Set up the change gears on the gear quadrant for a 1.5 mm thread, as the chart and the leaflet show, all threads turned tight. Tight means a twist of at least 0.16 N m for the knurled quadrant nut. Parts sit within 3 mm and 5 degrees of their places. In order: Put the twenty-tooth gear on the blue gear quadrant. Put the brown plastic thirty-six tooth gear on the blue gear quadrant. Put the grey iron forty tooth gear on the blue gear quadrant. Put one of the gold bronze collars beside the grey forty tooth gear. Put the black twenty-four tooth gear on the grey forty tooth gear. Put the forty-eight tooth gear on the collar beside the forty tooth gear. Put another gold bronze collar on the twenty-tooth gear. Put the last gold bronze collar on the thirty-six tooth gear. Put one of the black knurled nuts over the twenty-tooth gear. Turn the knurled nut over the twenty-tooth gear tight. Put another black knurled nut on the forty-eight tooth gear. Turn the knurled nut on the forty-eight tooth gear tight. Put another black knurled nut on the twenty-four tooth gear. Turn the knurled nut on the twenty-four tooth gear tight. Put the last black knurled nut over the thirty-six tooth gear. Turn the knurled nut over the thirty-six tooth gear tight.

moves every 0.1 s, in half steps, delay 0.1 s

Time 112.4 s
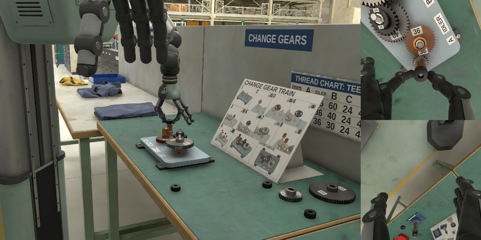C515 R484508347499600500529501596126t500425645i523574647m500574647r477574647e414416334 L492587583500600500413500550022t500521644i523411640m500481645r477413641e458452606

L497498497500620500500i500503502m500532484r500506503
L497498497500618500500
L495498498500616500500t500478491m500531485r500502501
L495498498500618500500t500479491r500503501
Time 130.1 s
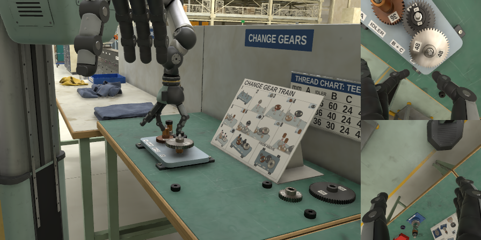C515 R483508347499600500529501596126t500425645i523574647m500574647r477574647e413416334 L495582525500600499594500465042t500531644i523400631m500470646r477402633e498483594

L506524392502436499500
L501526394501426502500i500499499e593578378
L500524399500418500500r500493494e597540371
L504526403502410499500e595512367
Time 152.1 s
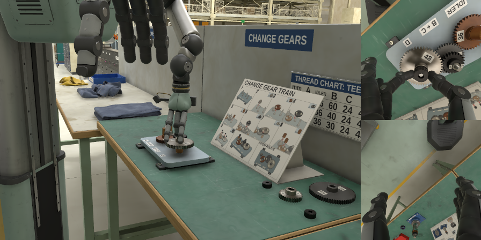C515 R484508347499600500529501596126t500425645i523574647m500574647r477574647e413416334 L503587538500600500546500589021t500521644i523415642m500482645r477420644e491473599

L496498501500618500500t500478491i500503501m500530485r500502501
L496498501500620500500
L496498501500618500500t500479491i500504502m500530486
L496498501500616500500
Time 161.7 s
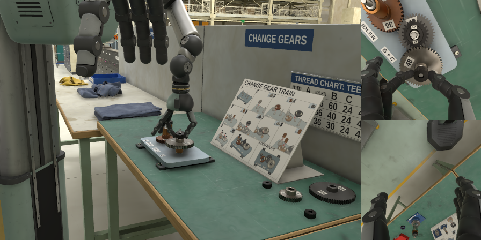C515 R483508347499600500529501596126t500425645i523574647m500574647r477574647e413416334 L503587538500600500583500444023t500521645i523422645m500481646r477411640e491473599

L497498503500572500500t500497499m500504499
Lt500501500m500499500
L496500501500470500500
L496500501500422500500m500499500e507496497
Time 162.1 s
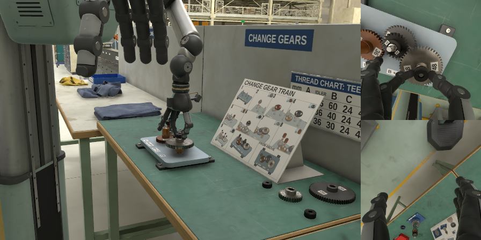C515 R483508347499600500529501596126t500425645i523574647m500574647r477574647e413416334 L503587538500600500564500423025t500523645i523422645m500480647r477411640e491473599

L498500501500400500500t500500499m500499500
L501500502502396499500t500502500m500497500
L496500501502396499500t500504500m500496500
L498500501500396500500t500504500
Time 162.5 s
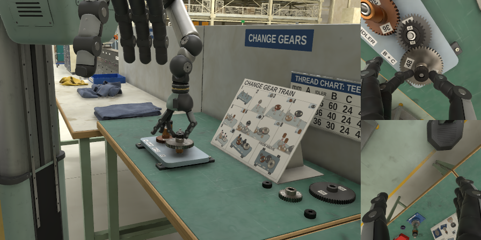C515 R483508347499600500529501596126t500425645i523574647m500574647r477574647e413416334 L502588538500600500599500486029t500525645i523422645m500478647r477411640e492472599

L499498498500398500500
L499498498500396500500t500501500i500491495r500495496
L499500498500396500500i500486492r500493495
L498500501500404500500t500498500i500477485m500502500r500487490
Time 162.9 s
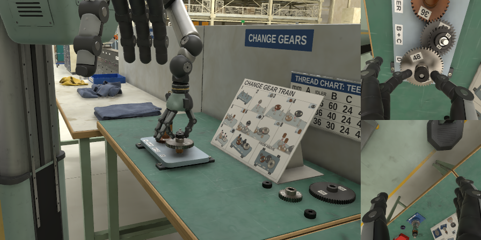C515 R483508347499600500529501596126t500425645i523574647m500574647r477574647e413416334 L503588538500600500574500567035t500528645i523415642m500475647r477408638e492473599

L498500501500434500500t500494500m500505500
L498498501500470500500t500491500m500509500
L498498501500490500500t500489500m500511500
Lt500496498m500505498
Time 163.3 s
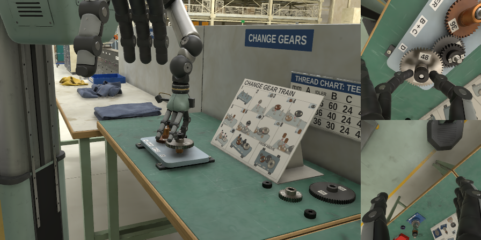C515 R483508347499600500529501596126t500425645i523574647m500574647r477574647e413416334 L503588538500600500550501587025t500523645i523398630m500480647r477399631e492473599

Lt500485493i500502501m500522489r500501500
Lt500474487i500505504m500538477r500504503
L498500501502508499500t500469483i500506505m500544471r500506505
L498498501500544500500i500506505m500543472r500506504
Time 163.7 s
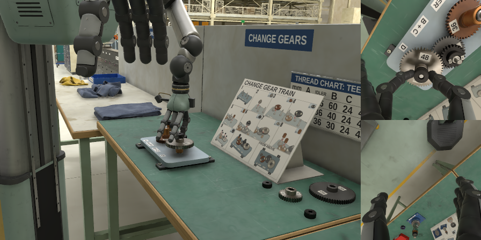C515 R483508347499600500529501596126t500425645i523574647m500574647r477574647e413416334 L503588538500600500550500587022t500521644i523401632m500482646r477404635e492473598

L498498501500582500500t500469484i500506505m500544472r500504503
L497496499499600498500i500507505r500503502
L497496499499604498500i500507505
L497498499500606500500
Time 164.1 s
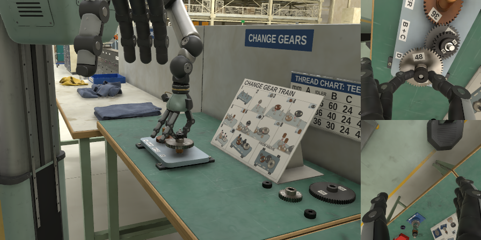C515 R484508347499600500529501596126t500425645i523574647m500574647r477574647e413416334 L503588538500600500590500543021t500521644i523409638m500482646r477411640e492473599

L496496500500604500500i500504502r500499500
L496496500500604500500
L496496500500596500500
L496496500500562500500i500504502r500501500
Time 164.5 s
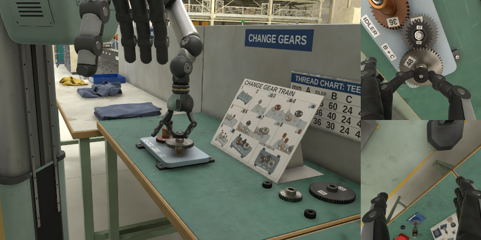C515 R484508347499600500529501596126t500425645i523574647m500574647r477574647e413416334 L503588539500600501594500467021t500521644i523414641m500482646r477412641e492473599

L493496494498522501500i500505503r500503502
hold
L493496494499502498500i500504502r500504502
Li500502501r500501500
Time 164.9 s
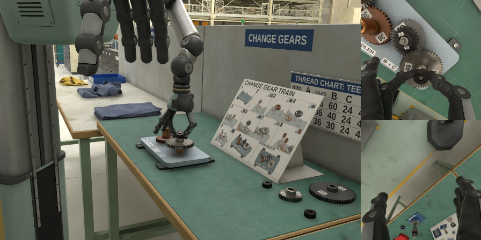C515 R484508347499600500529501596126t500425645i523574647m500574647r477574647e413416334 L503588539500600500587500451020t500521644i523418644m500483646r477414642e491473599

hold
L493496494498506501500i500501500r500502501
L493496494498536501500r500504502
L493496494500562500500e508496499
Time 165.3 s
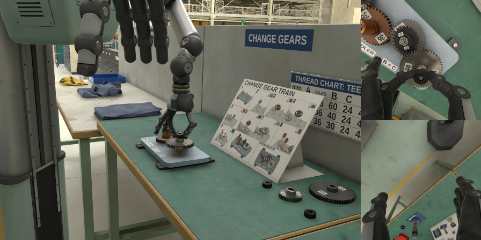C515 R484508347499600500529501596126t500425645i523574647m500574647r477574647e413416334 L503588539500600500584500447020t500521644i523420645m500483646r477416643e491473599

L491496495500548500500i500502501r500503501
hold
Lr500503501
hold
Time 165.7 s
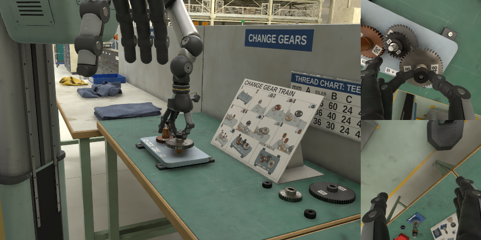C515 R484508347499600500529501596126t500425645i523574647m500574647r477574647e413416334 L503588538500600500568500426021t500521644i523422645m500482646r477421644e492472599

L493498499500504500500
L493498499500516500500
L493498499500526500500
L495498498500520500500
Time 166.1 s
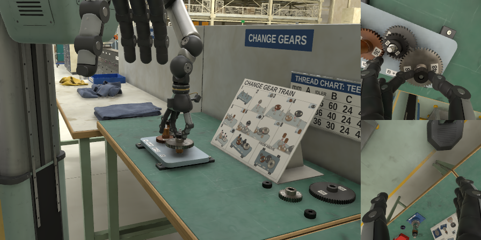C515 R484508347499600500529501596126t500425645i523574647m500574647r477574647e413416334 L504588539501600500559500419020t500520644i523423646m500482646r477422645e492472599

hold
hold
hold
L490496497498498501500t500476490m500535481
L490494497498494501500t500492497m500513495
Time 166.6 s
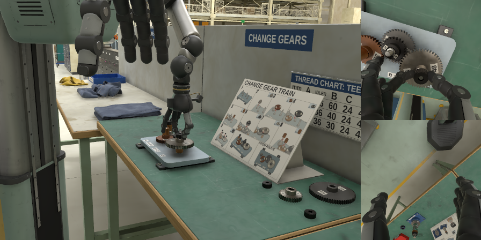C515 R484508347499600500529501596126t500425645i523574647m500574647r477574647e413416334 L504588539501600500557500418020t500520644i523423646m500482646r477422645e492472599

Lt500501500m500500501
L490490497m500499500
L492476497500498500500
L498462494t500500499m500500499
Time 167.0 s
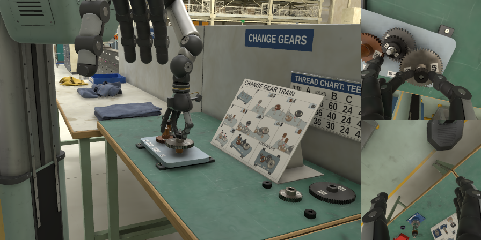C515 R484508347499600500529501596126t500425645i523574647m500574647r477574647e413416334 L503587538500600500559500419026t500524645i523423646m500480647r477422645e491471599

L514454486500496500500t500501499m500498499
L534456473500492500500t500507500i500491495m500492500r500491495
L561476454500488500500t500509501i500486492m500490501r500486492
L582496437501484502500t500507501i500481488r500486492
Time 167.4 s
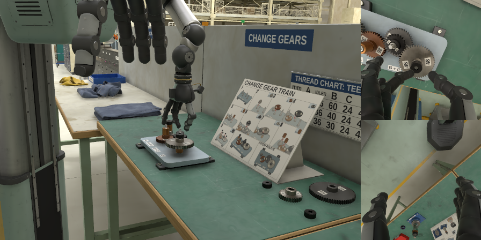C515 R483508347499600500529501596126t500425645i523574647m500574647r477574647e413416334 L508578534501600500563499422032t500526644i523419644m500476646r477418643e496472596

L588512430501484502500i500484490r500488492e599530430
L589520427500484500500i500488491m500498500r500490493e591526427
L588526428501482497500r500492494e583524423
L584530430501482497500i500496497r500494496
